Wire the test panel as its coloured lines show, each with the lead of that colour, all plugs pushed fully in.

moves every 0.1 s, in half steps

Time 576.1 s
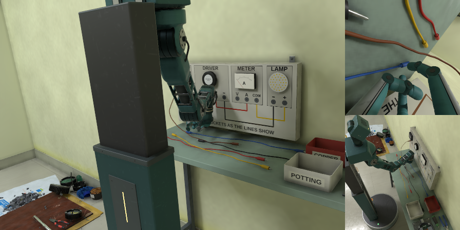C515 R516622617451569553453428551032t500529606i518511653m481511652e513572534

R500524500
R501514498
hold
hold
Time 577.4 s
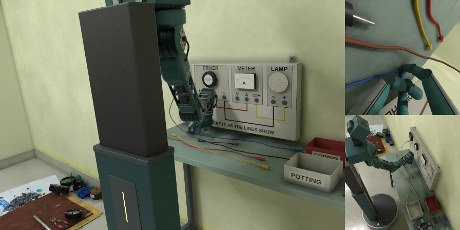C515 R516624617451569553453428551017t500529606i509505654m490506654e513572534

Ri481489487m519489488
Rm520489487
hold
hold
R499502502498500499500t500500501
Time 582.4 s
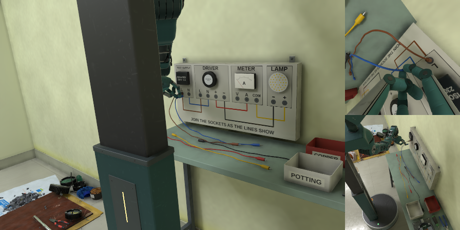C515 R500577629559572537537435567017t500529606i509505654m491505654e484525555

R506498506500504500500
hold
hold
hold
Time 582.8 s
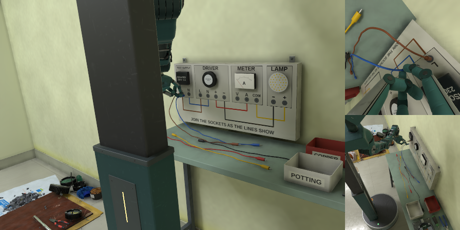C515 R501576630560572536538435566017t500529606i509505654m491505654e484524556

R512502511
R524502523
R524500523
R516500516
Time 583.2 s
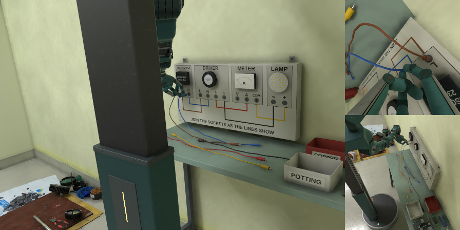C515 R504577633560572536538435566017t500529606i509505654m491505654e486520559

R511500513
R508500509
R504500505
hold
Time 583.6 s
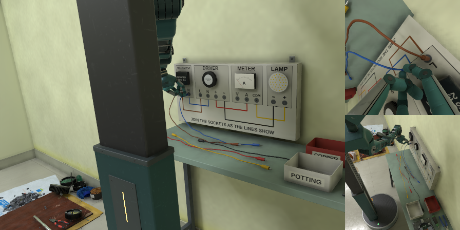C515 R506577635560572536538435566017t500529606i509505654m491505654e487516561

hold
hold
hold
hold
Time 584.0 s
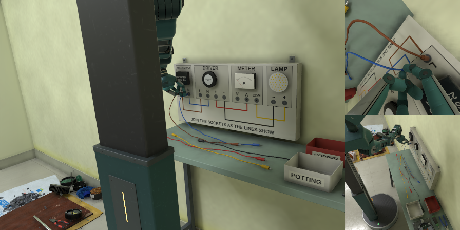C515 R506577635560572536538435566017t500529606i509505654m491505654e487516561

R503500502503500502500
R506500506508500507500
R509500505514500515500
R510500503521500523500
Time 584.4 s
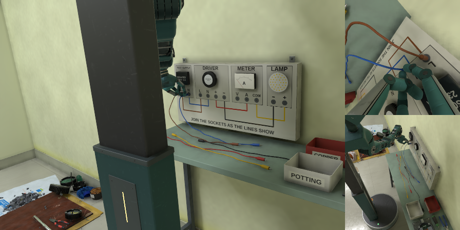C515 R506577636556573539541434563017t500529606i509505654m491505654e488521559

R512500500525500528500
R511498501529500530500
R511500501530500528500
R511500501528500527500
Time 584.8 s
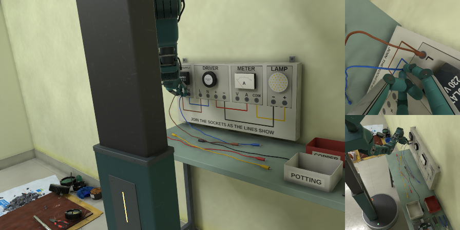C515 R506577635541574553555434551017t500529606i509505654m491505654e494533549

R510500503522500522500
R510500503516500516500
R509502505510500510500
hold
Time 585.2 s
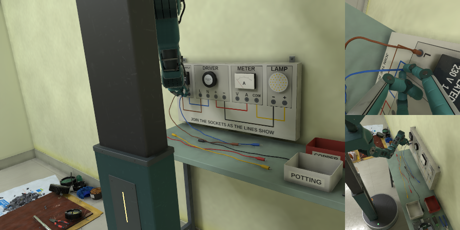C515 R507577635531572562563436543017t500529606i509505654m491505654e498538543

hold
hold
R508500507497502496500
R507498508495502493500
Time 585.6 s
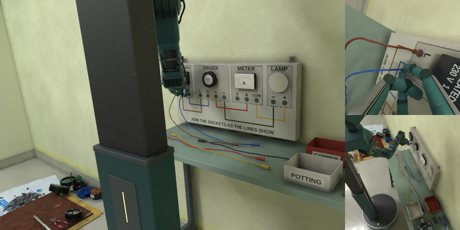C515 R507577635532572561563436543017t500529606i509505654m491505654e498538543

R504498509486500483500
R501500507479500477500
R501498507475500472500
R500498509473500471500
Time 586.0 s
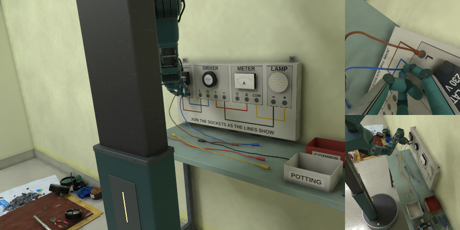C515 R507577636542574552553433552017t500529606i509505654m491505654e494532550

R500500509473502471500
R500500509473502471500
R502500508479500477500
R503498506485500482500
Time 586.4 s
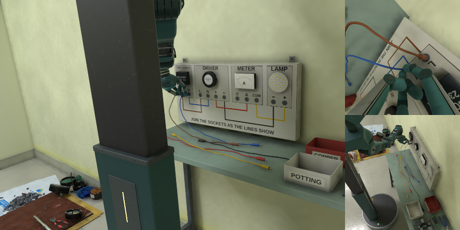C515 R507577636557573538541435564017t500529606i509505654m491505654e488518560

R504498505492500491500
hold
hold
hold
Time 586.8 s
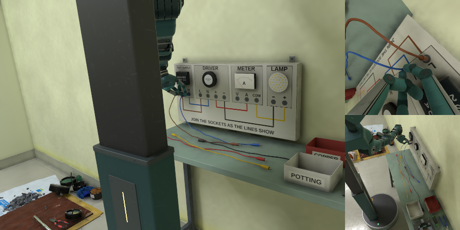C515 R507577637560572536538436566017t500529606i509505654m491505654e487513563

Ri510506500m490506500
Ri510506499m490506499
hold
Ri508504500m492504500
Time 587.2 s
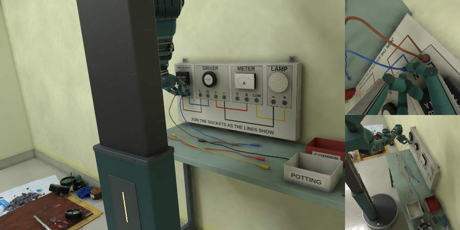C515 R507577637560572536538436566029t500529606i517510653m483510653e487513564

Ri502501500m498501500
Rt500500499
hold
Rt500500499
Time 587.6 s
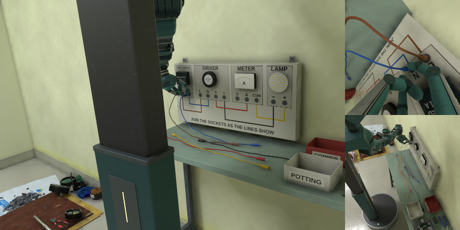C515 R507577637560572536538436566032t500529605i519511653m481511653e487513564

hold
Ri500500499
Rt500500501m500500499
hold
R499500497t500500501
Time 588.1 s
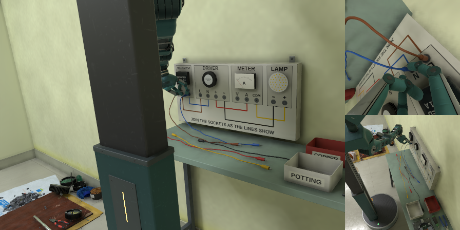C515 R507577637560572536538436566032t500530606i519511652m481511652e487513564

R498506495
R495512493
R497512494
hold
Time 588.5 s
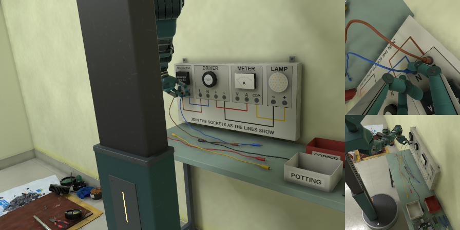C515 R507579636560572536538436566032t500530606i519511652m481511652e487515562

R500500500501500498500
hold
hold
hold
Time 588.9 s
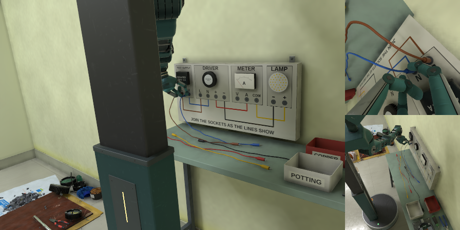C515 R507579636560571536538435566032t500530606i519511652m481511652e487515562

hold
Ri492495500m509495500
Ri489494500m510494500
Ri489493499m511494499
Ri492495498m508495498
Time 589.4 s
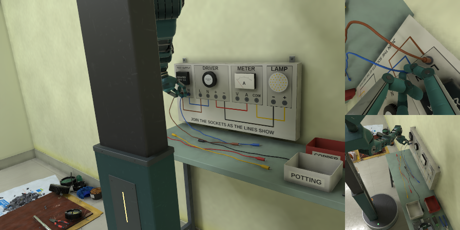C515 R507579636560571536538435566018t500530606i510506653m490506653e487515562

Ri494496498m506496498
Ri491495496m510494496
Ri487493494m513492494
Ri484491492m515491493
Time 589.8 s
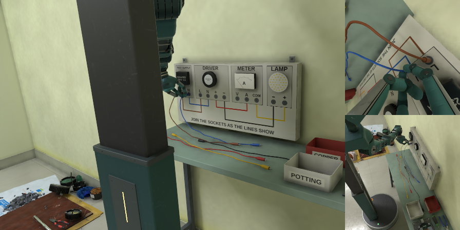C515 R507579636560571536538435566016t500529606i509505653m491505653e487515562

Rt500500499i483490490m517490490
Ri481489488m519489488
Ri481489487m519489487
hold
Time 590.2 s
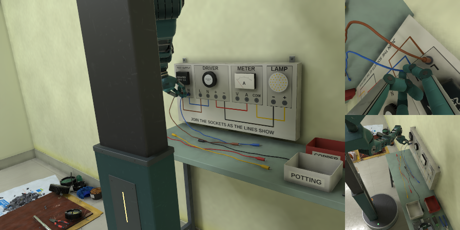C515 R507579636560571536538435566016t500529605i508505654m492505654e487515562

R500500500
R500496500
R500494500
R503494504
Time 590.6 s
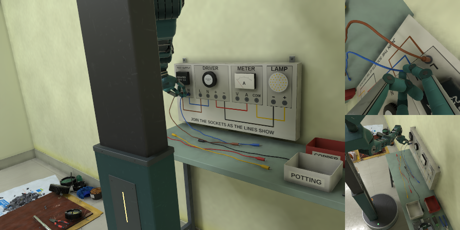C515 R507578636560571536538435566016t500529605i508505653m492505654e487515562

R508496507
R510498510500500500500
R514498515i495497496m505497496
R517498519t500500499i493496494m506497494
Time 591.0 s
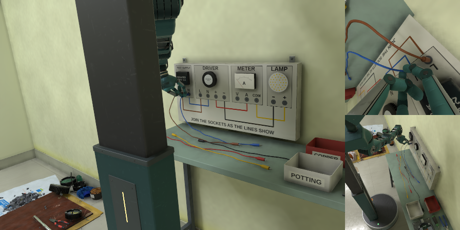C515 R507578636560572535538436567016t500529605i509505653m492505653e487511564

R519498520m507496494
R520496518i488493491m510494492e505456519
Rt500500501i484491490m512493493e507472513
Rt500500502i483490491m514492493
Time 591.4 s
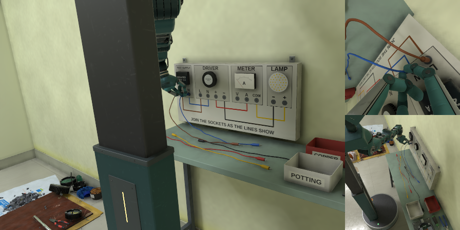C515 R507578637560572535538436567017t500529605i510506651m492505651e487503568

R519496515
R517496514
hold
hold
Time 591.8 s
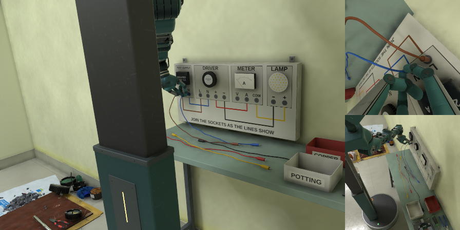C515 R508578637560572535538436567016t500529607i510506652m493504652e488503568

hold
hold
hold
Rt500500499i510506500m490506499
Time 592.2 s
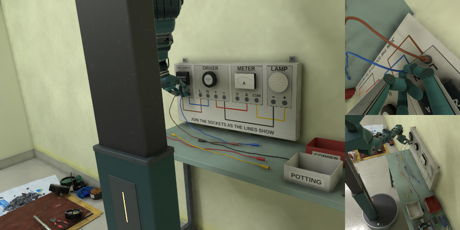C515 R508578637560572535538436567016t500530606i510506652m492504652e488503568

Ri510506499
Rt500500501
Rt500500501i511506500m489506500
Ri503502501m494503501
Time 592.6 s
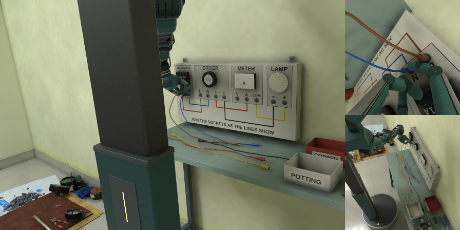C515 R510578639560572535538436566034t500530607i521512651m481511650e488503568

Ri500500501m498501502
R497500498i497498501
Rm502499501
R502500501
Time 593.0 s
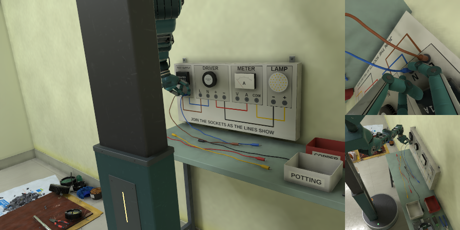C515 R509578639560572536538435566033t500530606i519511652m480511652e488503568

Rm501499500
hold
hold
hold
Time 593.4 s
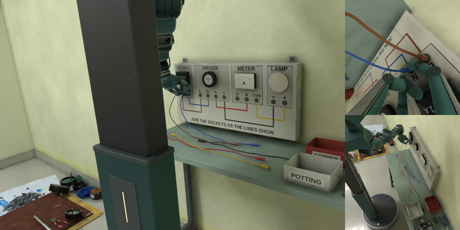C515 R510577639560572536538435566032t500530607i519511652m481511652e488503568

hold
R491496495
R483490486
R478486478
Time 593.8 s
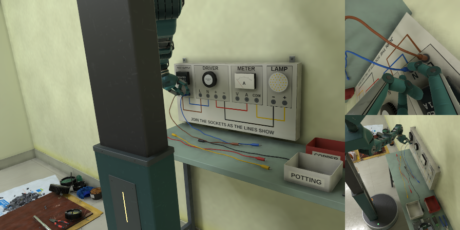C515 R507576637560572536538435566032t500530606i519511652m481511652e487511564

R478484478
R480482475500506500500
R481478464503516499500
R487476458505526498500
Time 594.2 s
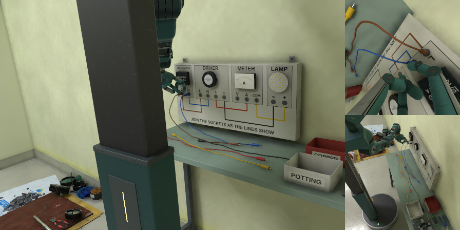C515 R503572631562571532542434563032t500530607i519511652m481511652e485520559

R498486460507532495500
R506494464509534492500
R513502464513534489500
R522506462518532492500
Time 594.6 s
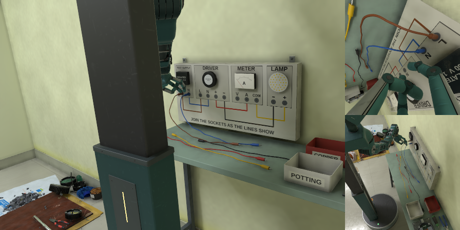C515 R505571623573565522552427546032t500530607i519511652m481511652e484526554

R531516453523530497500
R540526445521530503500
R551536437515532506500
R558542434507536508500
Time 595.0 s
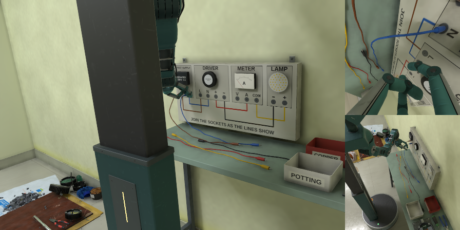C515 R514577611575565513561424523032t500530606i519511652m481511652e488537544

R562548434501536510500
R562554434498536512500
R564556435497536510500
R566558436499536506500
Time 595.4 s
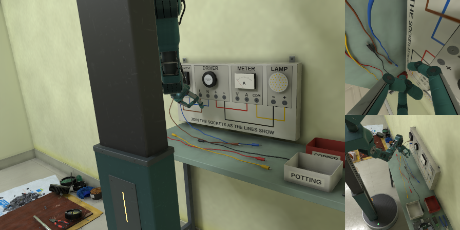C515 R527588597571570494570429507032t500529607i519511652m481511652e496543537

R565558438503536502500
R565560438507536499500
R565560438506536497500
R565562438506538497500
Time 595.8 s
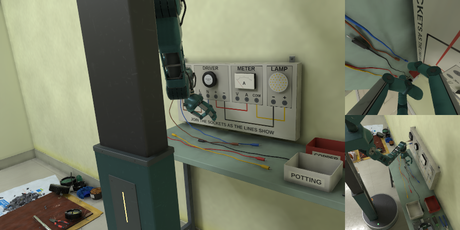C515 R540600583568570478569429486032t500530606i519511652m481511652e502548529

R567562439506538497500
R564560444507534495500
R554550453505528496500
R537536466504522497500
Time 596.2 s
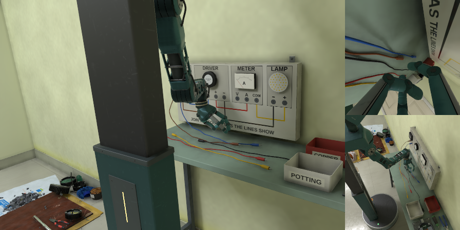C515 R552612572563570465562428467032t500530607i519511652m481511652e507550524

R519518483
R506506494501502498500
hold
hold
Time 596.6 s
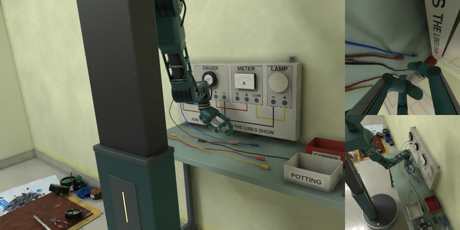C515 R554613571562569464560428465032t500530606i519511652m481511652e508550523

R499520493500498500500
R502542485500496500500
R503550483500494500500
R503542490
